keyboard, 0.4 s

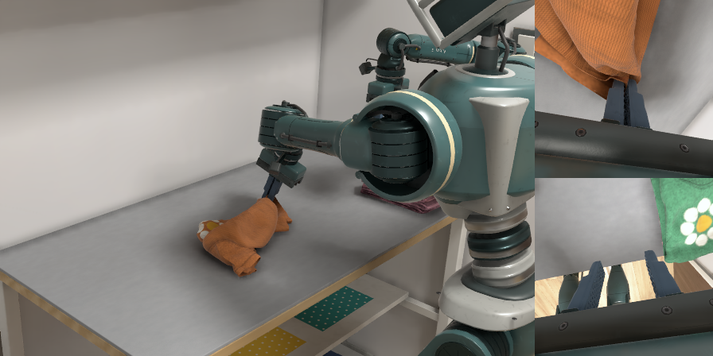R 299 536 1684, 0 100 -1, 67 1 75, 51. L 28 723 1691, -30 94 19, -79 -35 50, 3. Base. Camera 1545, 1 37 93, 100 -4 0

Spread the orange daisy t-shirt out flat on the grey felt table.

L> a19 f5 w10 i2 j3 x3
